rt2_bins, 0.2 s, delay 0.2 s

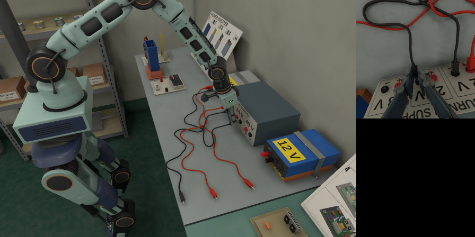R 658 -56 61, 29 0 -96, -1 100 0, 12. Base. Camera 267 -780 731, 16 76 -63, 96 -25 -7

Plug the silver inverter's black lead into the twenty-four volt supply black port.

0 130 128 128 128 127 128 255 128 128 128
